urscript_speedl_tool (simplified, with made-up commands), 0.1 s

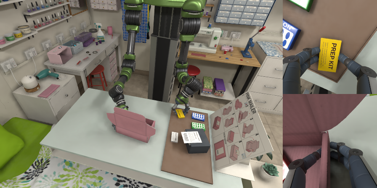R -143 823 670, -22 70 -68, -95 0 31, 6, tips 0 -16 144, 12 7 147, -12 7 145. L 289 820 804, 3 99 -12, -99 1 -17, 42, tips 0 27 145, 12 -30 147, -12 -34 146. Base. Camera 1156, 1 63 78, 100 -2 0

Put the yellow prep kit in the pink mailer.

right: speedl(in_tool([0.000, 0.000, 0.000, 0.00, 0.00, 0.00]), a=5)
right: rq_move(255)
right: set_thumb([0.000, 0.000, 0.000])
right: set_index([0.000, 0.000, 0.000])
right: set_middle([0.000, 0.000, 0.000])
left: speedl(in_tool([0.033, 0.039, -0.127, 0.00, 0.00, 0.00]), a=5)
left: rq_move(202)
left: set_thumb([0.000, 0.000, 0.000])
left: set_index([0.000, 0.000, 0.000])
left: set_middle([0.000, 0.000, 0.000])
set_base([0.000, 0.000, 0.00])
